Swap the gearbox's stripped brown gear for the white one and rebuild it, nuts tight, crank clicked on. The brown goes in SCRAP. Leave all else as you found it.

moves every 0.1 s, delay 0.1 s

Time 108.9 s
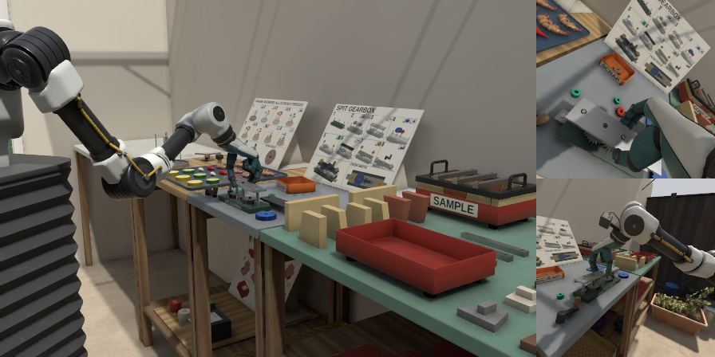C512 R481579620500600500586500550039t515518624i524572626m506573625r490543556l478541551e417560546

R499522499
R499517500
R498510500
hold
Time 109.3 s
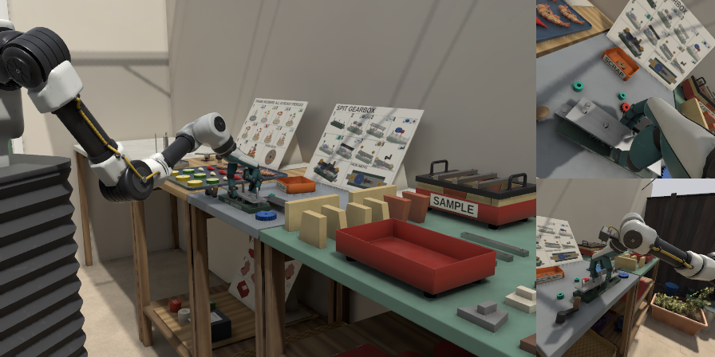C512 R481587620500600500587500550039t515518624i524572626m506573625r490543556l478541551e416561544

hold
Rt502514497i499493498m500494498
R499498500t501505500i500497500m500498500
R499497500t500499500i500501500m500501500
R499495499t500497500i500503500m500503500
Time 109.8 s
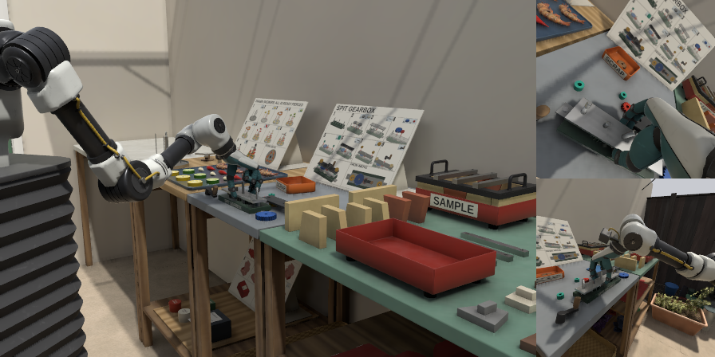C512 R481587620500600500586500550040t515518624i524572625m507573625r490543556l478541551e416562544

R499487499t500495500i500505500m500505500
R499476499t500492500i500510500m500509500r500498504l500500503
R499467500t500495500i500508500m500507500r500499503l500499503
R500464498500501500500r500498507l501498506
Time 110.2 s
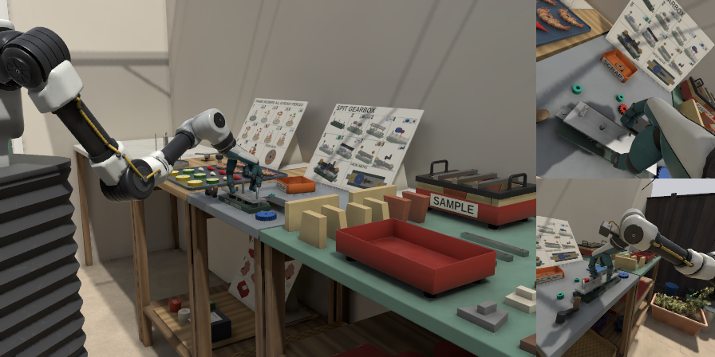C512 R481582620500600500586500550055t515511625i524581626m507580625r490542558l478541552e417561545

R504470487500507500500t500496500i499506500m500506500r500499504l500499503
R510479473500514500500r500500504l500500503
R516489459500523500500r500500502l500500502
R520495452500529500500r500500502
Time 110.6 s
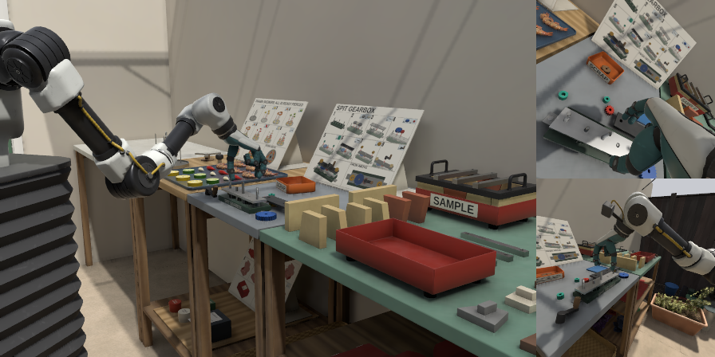C512 R483572614500600501592500540065t515507625i523587626m507587625r490541563l478540557e420559545

R521502449499533500500r500500502
R521506449499534500500r500500502l500500501
R520513451499534500500r500499501
R519520455500532500500
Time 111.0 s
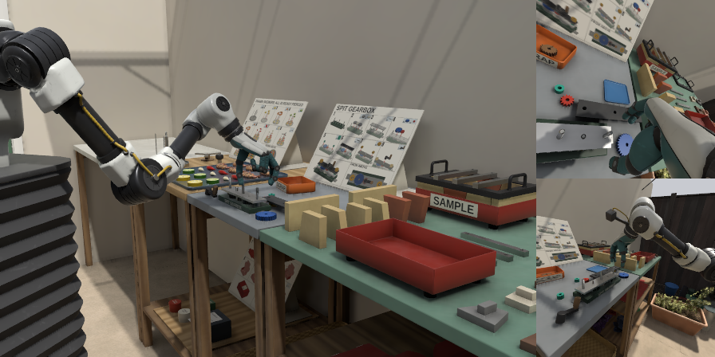C512 R492574595500600500600500499067t514506625i523588626m507587625r490541566l478540559e426560536

R514525466500526500500
R508525479500518500500l501499501
R502516490499509500500
R499507497
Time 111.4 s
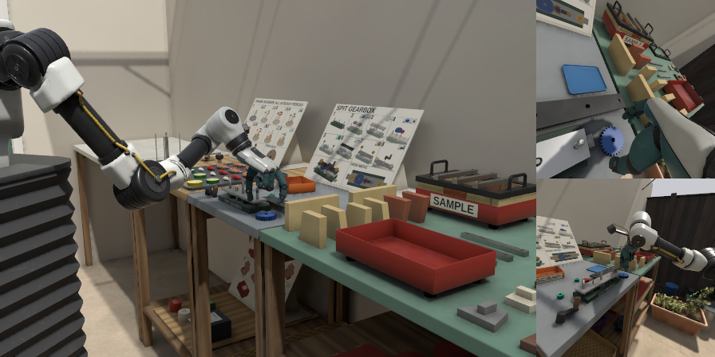C512 R497583584500600501595500468067t514506625i523588626m507587625r490540566l479539560e429560529

hold
R498498500500500500500
hold
R500500500
R501506501
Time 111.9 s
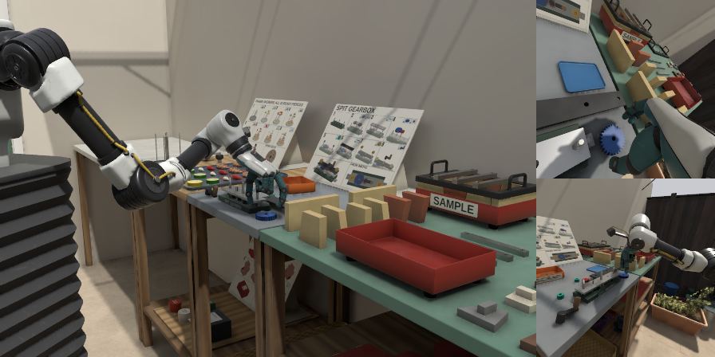C512 R497584584500600500594500467067t514506625i523588626m507587625r490540566l479539560e428561529

R500513501
R499520501
R499520499t501504500i500496500m500495500
R499512499
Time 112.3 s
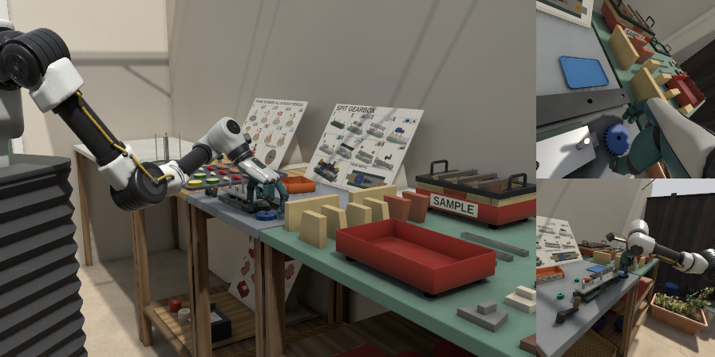C512 R497590584500600500594500467067t514506625i523588626m507587625r490540566l479539560e427561529

R499503499m500495500
Rt500504500i500496500m500495500
R499499500i500496500m500495500
Rt500504500i500496500m500495500
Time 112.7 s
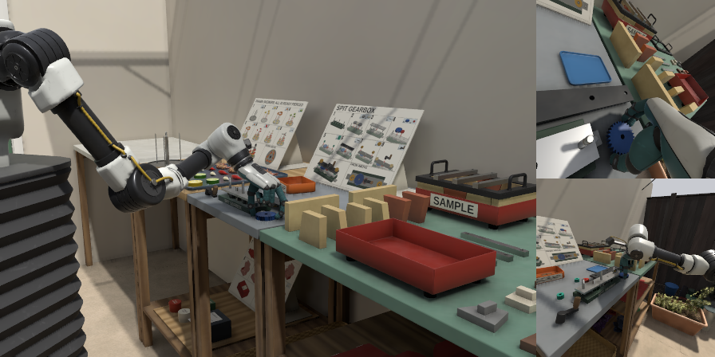C512 R497592584500600500594500467057t515510625i523583626m507581625r490540566l479539560e426562529

Rt500504500i500495500m500495500
Rt500504500i500495500m500495500
Rt500499500i500495500m500499500
R498496500i500494500
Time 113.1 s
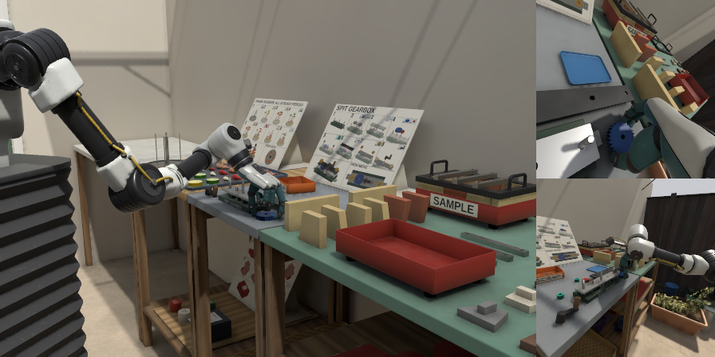C512 R498593584500600500594500467049t515513625i523577626m507576626r490540566l479539560e426562529

R498489500t500504499i500499499m500497499
R498479501500498500500t500510499i500498499m500495499r500500498l500501498
R496466506500492500500t501515498i500497499m500494498r500500497l501500497
R493456514500486500500t501513499i500495500l501500497
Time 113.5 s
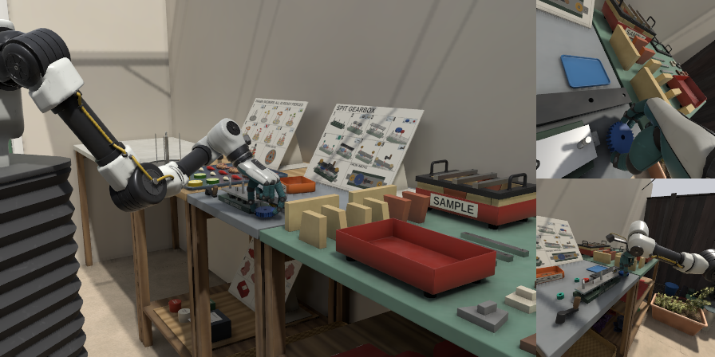C512 R497588584500600500595500469048t515513624i524576625m507576625r490540565l479539559e427562529

R487455525500480499500i499494499m500493498r500500497l501500497
R482460535500477500500r500500497
R477469543500474500500r500500497l500500498
R476475548500473500500r500500497l500500498
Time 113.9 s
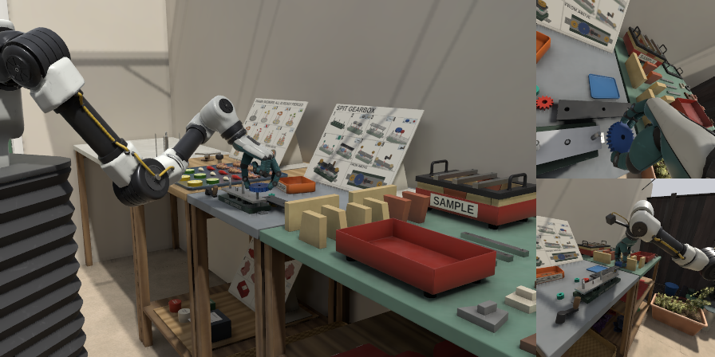C512 R493575592500600500599500490047t515514624i523575625m507575625r490540562l479539556e427560534

R474484550500473500500
R474490550500474500500t501513499r500501497l500501498
R474496550501475500500
R475501549501477500500
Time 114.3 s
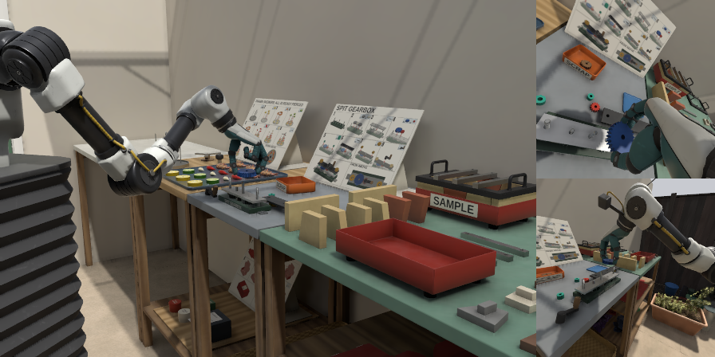C512 R483568613500600499596501528047t515514625i523575625m507575625r491540558l479540553e421558547

R478509542501481500500r499501499l500501499
R483517532501485499500
R490523517
R495524506501497500500r500502499l500501499
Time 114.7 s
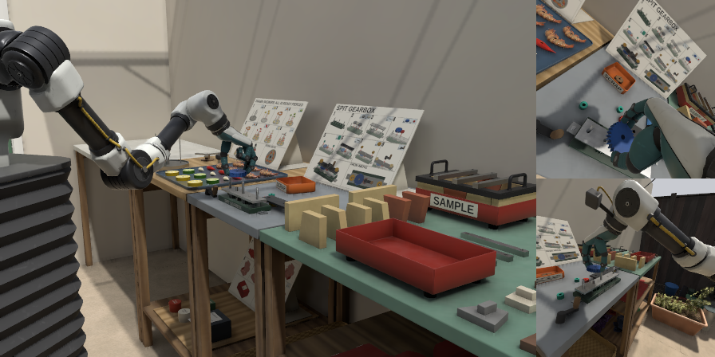C512 R476573628500600500586500550047t515514625i523575625m507575625r490541557l478541552e414556555

R499517499
R499506499500500500500
hold
hold
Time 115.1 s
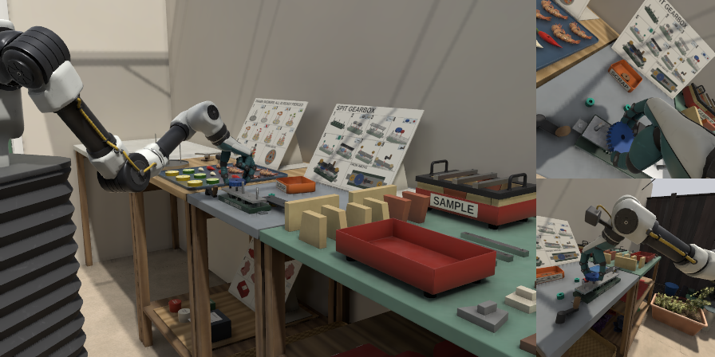C512 R475579628500600500586500551047t515514625i523575625m507575625r490543556l478542551e413558553

hold
R499501499
R499504500
R499507500
R499507500
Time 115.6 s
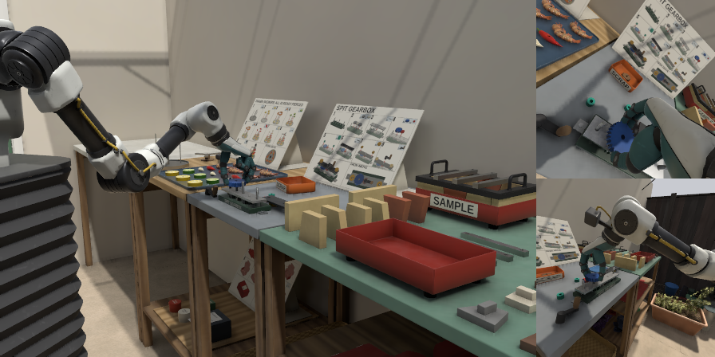C512 R475579629500600500586500551047t515514625i523575625m507575625r490543556l478542551e412558553

R499505499
hold
hold
hold
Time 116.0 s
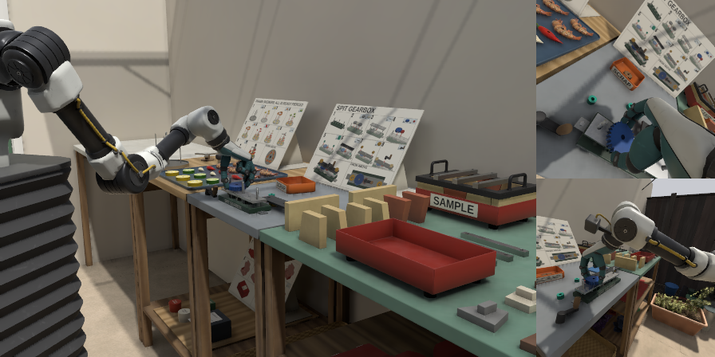C512 R475582629500600500586500551047t515514625i523575625m507575625r490543556l478542551e412559553

R499501500
R499505500
hold
hold
hold
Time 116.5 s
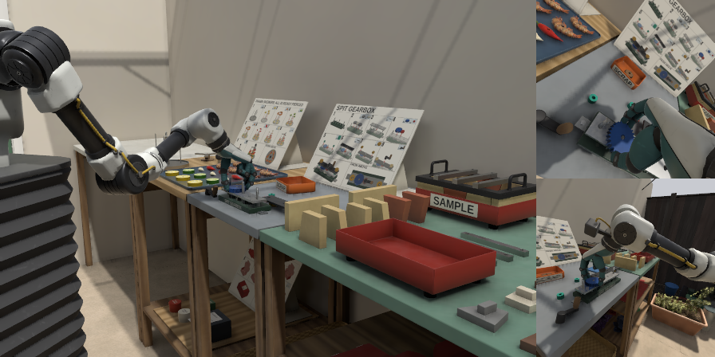C512 R476584629500600500586500551047t515514625i523575625m507575625r490543556l478542551e412559552

Rt500510499i500496500m500495499
Rt500503500i500499500m500498500
R498497500t500499500i500501500m500501500
R498493500t500497500i500503500m500503500
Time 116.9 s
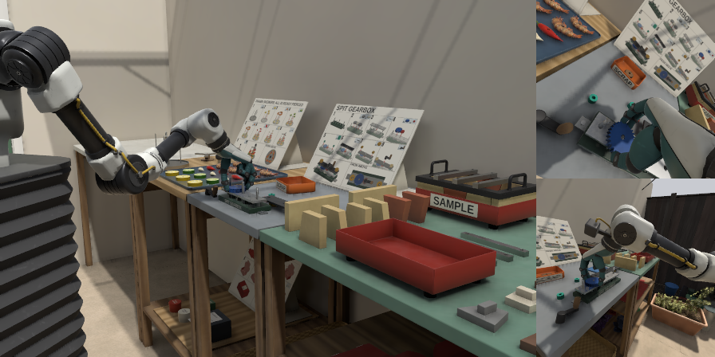C512 R475584629500600500586500551047t515514625i524576625m507576625r490543556l478542551e412559552

R498478499t500495500i500505500m500505500
R502465499500501500500t500502500i500496500m499500500r500497510l501497509
R517466500500507500500t500507500i500497500m500497500l501497508
R533480502500514500500t500505500i500496500m500495500l500498507
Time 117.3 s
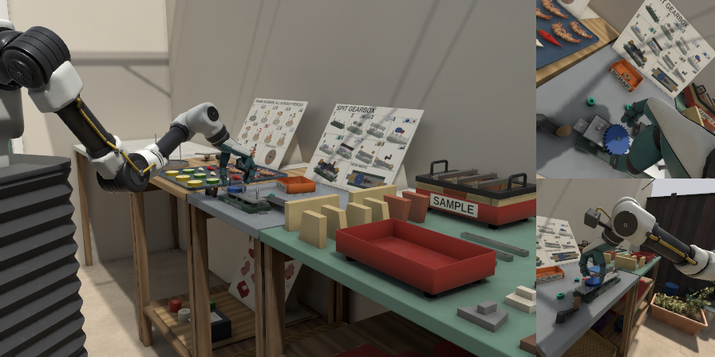C512 R476578629500600500586500551054t515510625i524579625m506579625r490542558l478541553e413557554

R545498503500521500500t500506500i500497500m500495500l500500502
R548510504500525500500t500501500i500499500m499500500
R541521503500524500500t500505499i500498500m500499500
R528527502500520499500t500501500i500499500
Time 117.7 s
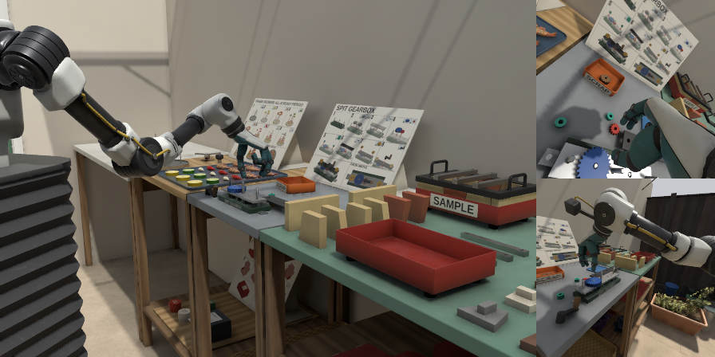C512 R488574630499600500594501534042t515517625i524574625m506574625r490540566l479539559e421548561

R514524500500513499500t500505499i500498499m500497499
R504513500t499500500i500499500m500499500
R500503499501502499500t500501500i500501500
hold
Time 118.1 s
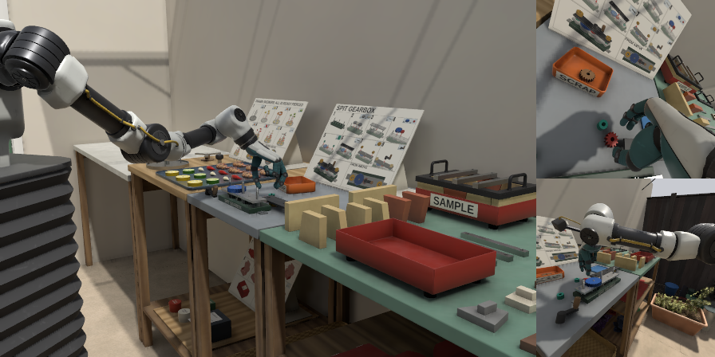C512 R499584631499600500599501511037t515521624i524572625m506573625r490540566l479539559e423542565

hold
R499503501
R498509502
R498518502
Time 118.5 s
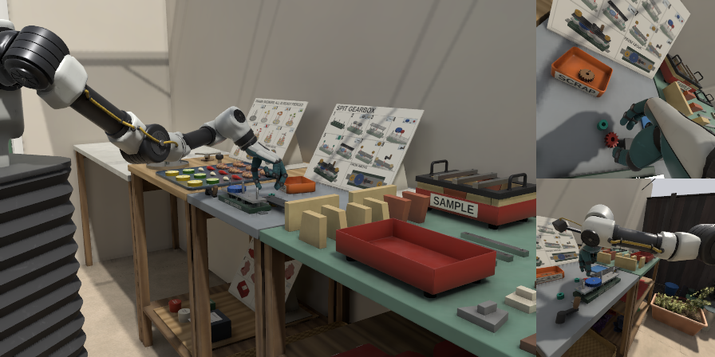C512 R499584631500600500599500510038t515520624i524573625m506573625r490540566l479539559e423542565

R498521501t500505500i500496500m500495500
R498516500
R498507500t500505500i500496500m500495500
Rt500504500i500496500m500495500
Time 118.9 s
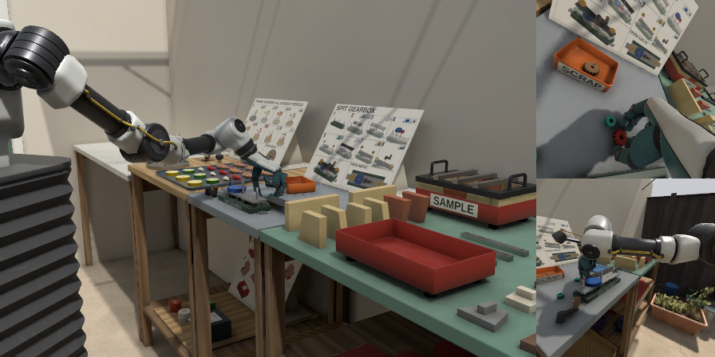C512 R498592631500600500599500510031t515524624i524570625m506569625r490540566l479539559e423542566

Rt500504500i500496500m500495500
Rt500504500i500496500m500495500
R499498499t500504500i500496500m500495500
Rt499499500i500496500m500500499
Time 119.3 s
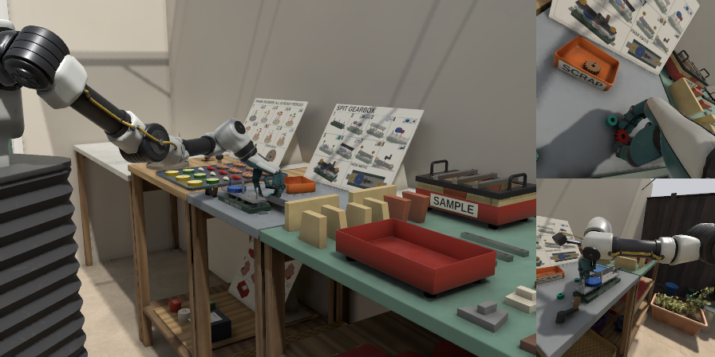C512 R498593632500600500599500510022t516528625i524566625m506564625r490540566l479539559e423542566

Ri500496500m500501500
Ri500495500
Rt500504499i500499500m500499500
Rt501509498i500498499m500496499r500501499l500500499
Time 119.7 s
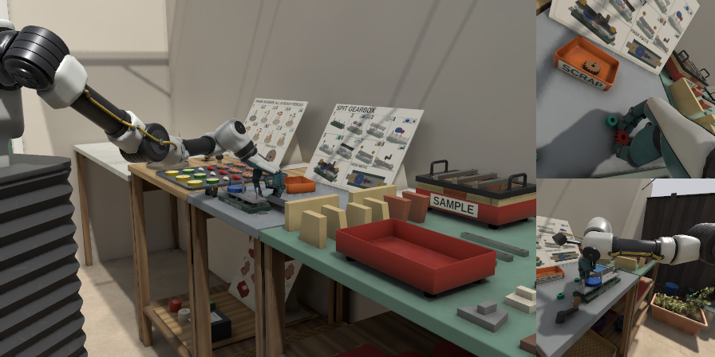C512 R498593632500600500599500510022t515527625i524561626m506565626r490540566l479539559e423542566

R498498498t501508499r500500497l501500497
Rt500507499
Ri499497499m500495498r500500497
Rt500507498r500500497l500500498
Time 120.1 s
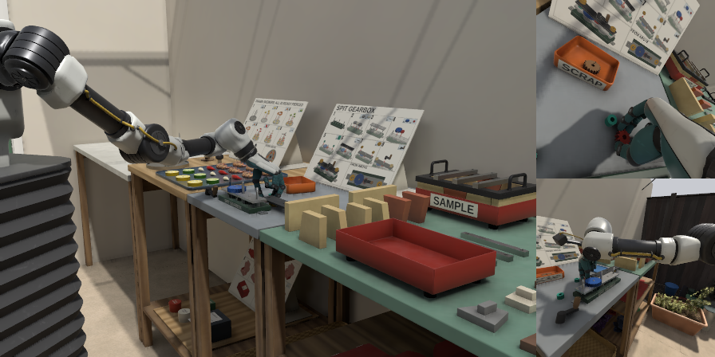C512 R498593631500600500599500510018t515530624i524561625m506564626r490540563l479539557e423542565

Rt500508498i499496499m500494498l500500498
Rt500509498r500500497l500501498
R499491499r500500497l501501498
R498480499500498500500l501501498
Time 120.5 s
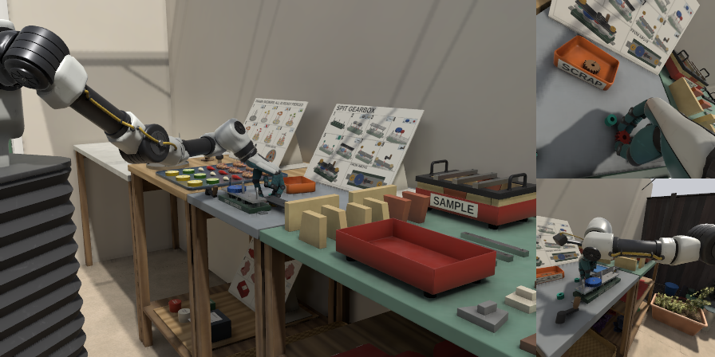C512 R498593631500600500599500510017t515530624i523560625m507564625r490540560l479539555e423542565

R495468497500493500500r500501498l500501498
R488460493500487500500t500510497m499494497
R481458488500482500500r500501498l500501499
R472463483500479500500t501511497m500493497r499501499l500501499
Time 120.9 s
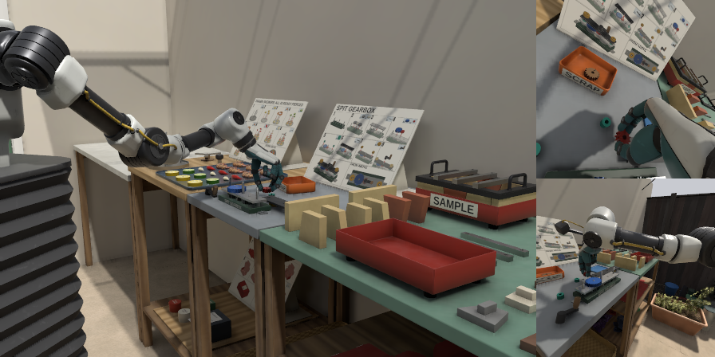C512 R497583630500600500598500518017t515530624i523560625m506564625r490541558l479541552e423545563

R464471479499477500500i499496499m500493498
R462484478499480500500r499501499
R467494481500484500500t500511497r500502499
R477502487500490501500
